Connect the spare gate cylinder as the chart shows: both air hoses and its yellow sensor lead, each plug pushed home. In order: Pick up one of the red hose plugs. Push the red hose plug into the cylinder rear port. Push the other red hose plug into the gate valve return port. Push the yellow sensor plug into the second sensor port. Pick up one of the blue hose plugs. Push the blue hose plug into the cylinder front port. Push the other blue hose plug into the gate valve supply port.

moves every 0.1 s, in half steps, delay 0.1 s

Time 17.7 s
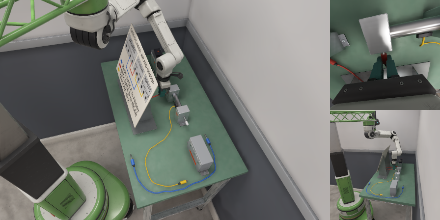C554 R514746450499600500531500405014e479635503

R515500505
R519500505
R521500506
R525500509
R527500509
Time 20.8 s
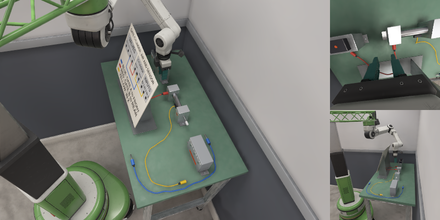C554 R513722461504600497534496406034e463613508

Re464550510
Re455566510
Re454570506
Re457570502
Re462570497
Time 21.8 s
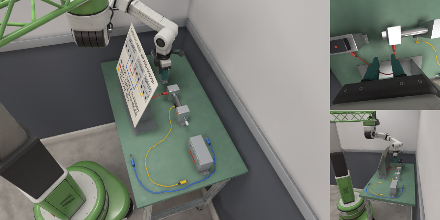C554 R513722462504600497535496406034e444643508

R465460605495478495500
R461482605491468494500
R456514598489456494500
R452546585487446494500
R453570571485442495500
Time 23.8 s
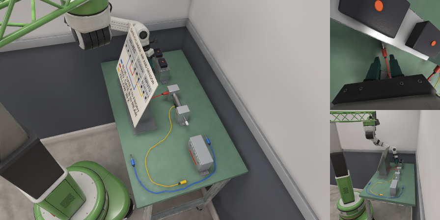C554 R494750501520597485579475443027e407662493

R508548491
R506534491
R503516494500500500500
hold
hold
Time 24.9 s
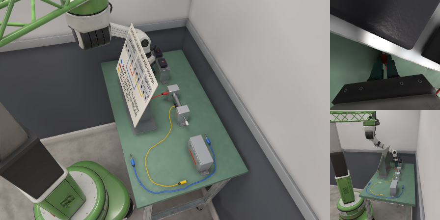C554 R496760500520597486579476443014e411668492

R494490497500500502500
R481472495501500508500
R465452490503500517500
R452434483504502525500
R456440484502502523500
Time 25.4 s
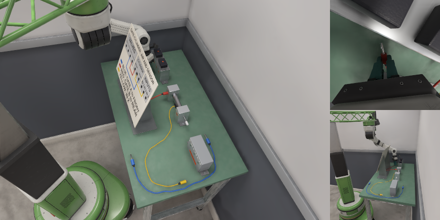C554 R491753498512598487580483443014e409663494

R477468492
R492492499
hold
hold
R507498495500510500500
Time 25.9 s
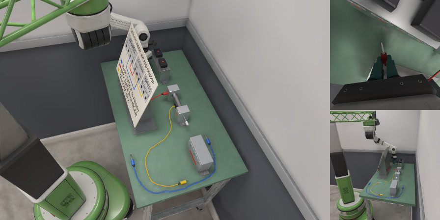C554 R486747497504599488581489442014e408656496

R512498488500522498500
R518498481501534496500
R520498477501542494500
R525498474501548494500
R525498474501550492500e528490515
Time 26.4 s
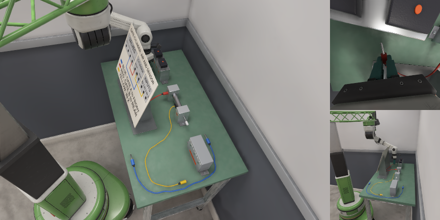C554 R490746493504599487562487423014e411656498

R520498477501546494500
R516498480501536494500
R511498486501524496500
R506498491500514498500
R501500496500508500500
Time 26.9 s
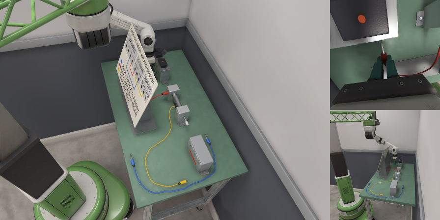C554 R495746488505599487534486407014e417654501

R500500498
hold
hold
R502498500
R506498499
R510500500
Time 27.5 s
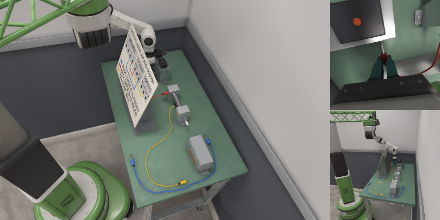C554 R495746487505599487531486406014e417654501

R512500502
R512500502
R512498502
R511498504
R513498504
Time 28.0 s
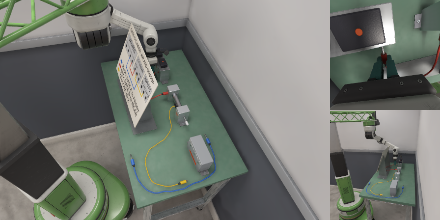C554 R498746488504599487532486406014e420655501

R516500503
R514500502500502500500
R514498502
R516500503
R516500503
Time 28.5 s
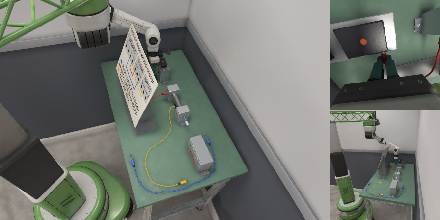C554 R501746489504599487531487406014e423655502

R514500500
R516500503
R520500504
R522500504
R526500505
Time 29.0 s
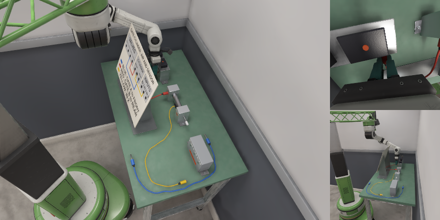C554 R502746490503599487531487406014e425655503

R522500504
R520500502
R516500501
hold
hold
R506500499
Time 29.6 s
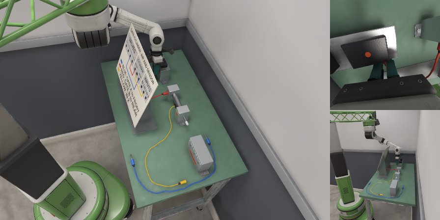C554 R504746490502599487531487406014e427655503

R499500496501500496520
R497500495501500496500
hold
hold
hold
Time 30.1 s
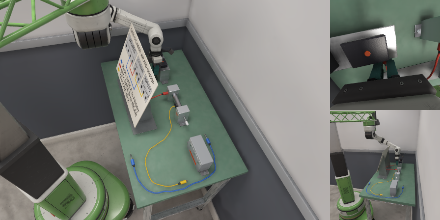C554 R504746490504599487531487406020e426656503

hold
hold
hold
R500496500
R500476502
R502452502502498500500
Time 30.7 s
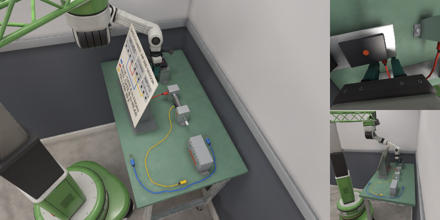C554 R504746490504599487531486406034e426656503

R512430490
R528420470e519456518
R542422445500502502500e545464518
R554432422497504504500e568474518
R561438411495504503500e581482514
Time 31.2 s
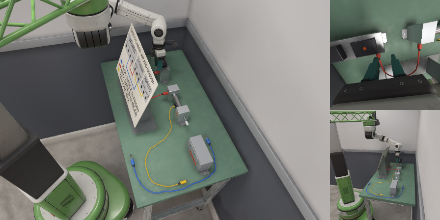C554 R509729484504599488532488406034e429647506

R563440410495504503500e590486510
R561442407495504503500e595488505
R560448403e600488499
R555456398498502502500
R548466393500502502500
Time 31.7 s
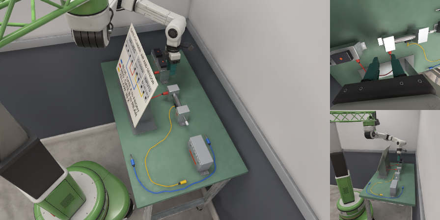C554 R525714460501599485529485405034e453643508

R540482387502500502500
R535492382504498501500
R532500380504496499500e614506455
R529504381504496499500
R527506381504498501500
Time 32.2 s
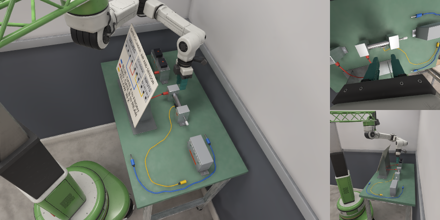C554 R536709430500599487530488405034e482644500

R527506381504498501500
R527504381506496499500
R525506381506496499500e600508408
R521512380504498499500e591506400
R515518381504500499500
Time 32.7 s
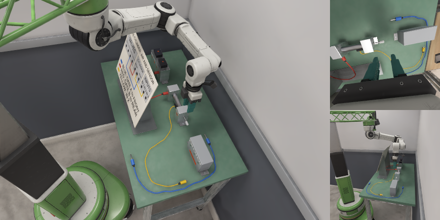C554 R543711399500600492533493406034e511647479

R507524381504502499500
R499530382507502497500
R492534383507502497500
R490536384505504497500e541514381
R488540384504504499500
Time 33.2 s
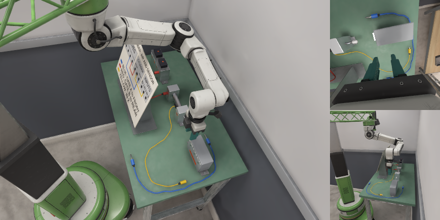C554 R544718368501600498532498405034e528651450

R490540386504504499500
R487544388504504499500
R486548394502504498500
R484556420500504498500
R484556451498504498500e489524449
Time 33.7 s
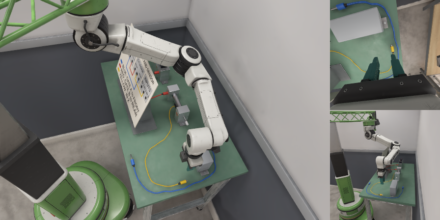C554 R541729338501600502528502404034e533657418

R488546478496504497500
R492530490
R496516497
R500506498498500500500
hold
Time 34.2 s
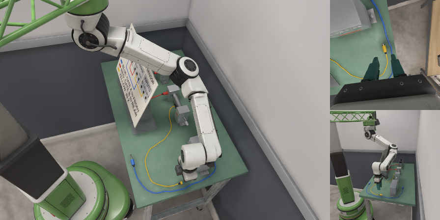C554 R538740331502600501526500403034e530662410

hold
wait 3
R500498502
hold
hold
R500500500
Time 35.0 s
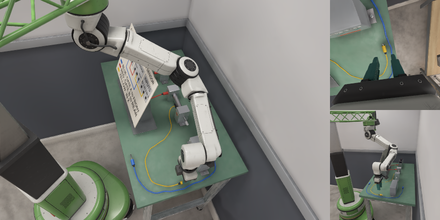C554 R538740331502600500526500403034e530662411

hold
Re507484497
Re517458487
Re522438480
Re521432475
Re517432471
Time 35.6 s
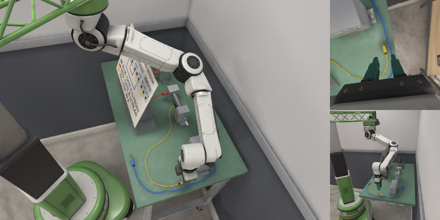C554 R538740331503600500526500403034e533654409

Re513432470
Re510432469
Re505436462
Re501440462
Re497444459
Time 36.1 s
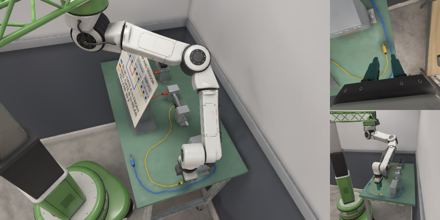C554 R538740331503600500526500403034e536637400

Re495450462
hold
hold
hold
hold
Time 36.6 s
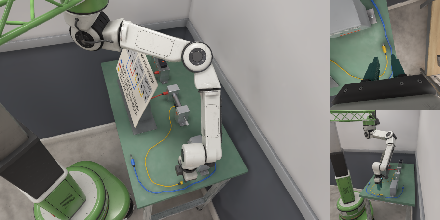C554 R538740331502600500526499403034e535627393

R500526502500496502489e500538510
R502554502499492504500e497576518
R501578504499490504500e490602521
R500582502500490502500e483598513
R500574502
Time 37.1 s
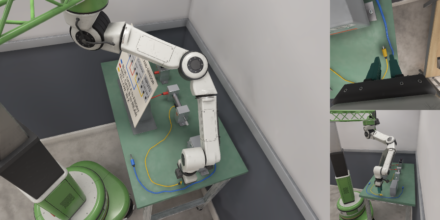C554 R538752331500600500531500405023e535640396

R502550500
R500524498
R500508500
hold
R498500500500500500477
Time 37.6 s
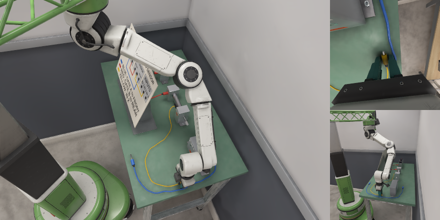C554 R538761332500600500533500406023e532652396

hold
R500498500
hold
hold
hold
R500496500
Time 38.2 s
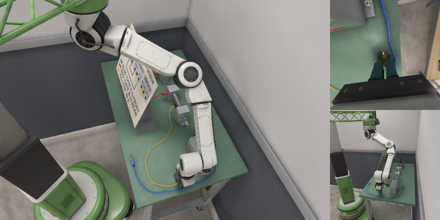C554 R538761332500600500533500406012e532651396

R500480500
R500458500
R500432498e516448511
R500422500e518440513
R500446500
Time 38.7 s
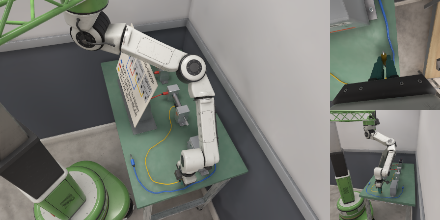C554 R538751331500600500533500406012e534645398

hold
R500498500
hold
R500500502
R500500514
R501500531
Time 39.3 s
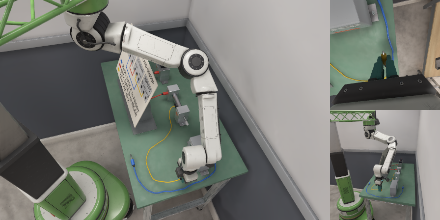C554 R538746332500600500533500406012e535640400

R505502550
R507504564500502498500e508486546
R509504573e508488560
R513502575e503506572
R514502568502500500500e500510569
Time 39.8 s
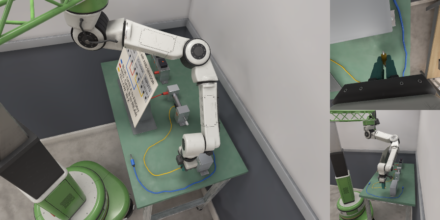C554 R540747347501600500532500405012e537638411

R515500551e499498551
R510502532
R508502522500500498500
R504500511
R503498505
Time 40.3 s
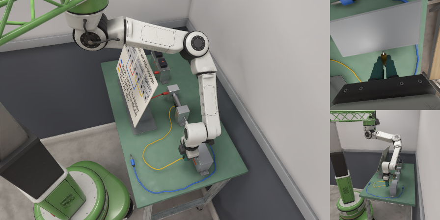C554 R543747358502600501532500405012e537639422

hold
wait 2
R502500502
R506500503500502502500
R507500505
R509498506
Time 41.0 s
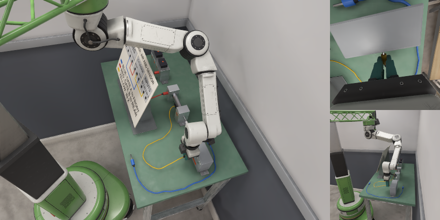C554 R544747358501600501532500405012e537639423

R511498504
R511500504
R509500504
R513498504
R515498505
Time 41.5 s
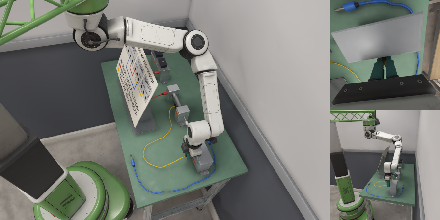C554 R546747359500600500531500405012e537639425

R519500507
R521500508
R523500508
R519500507
hold
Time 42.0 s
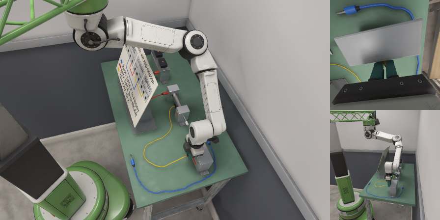C554 R548747360499600500531500405012e536640426

hold
R509500504
R502500502501500496522
hold
hold
R502500502
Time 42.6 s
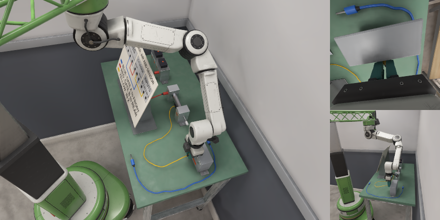C554 R548747360500600500531500405012e537640426

hold
hold
hold
hold
R500496498
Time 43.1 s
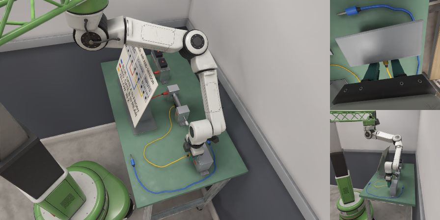C554 R548747360501600500531500405034e537640426

R498476498e504476501
R498454500500498500500
R494428499500494500500
R482416499500486500500e504442513
R452430496502468500500e504440503
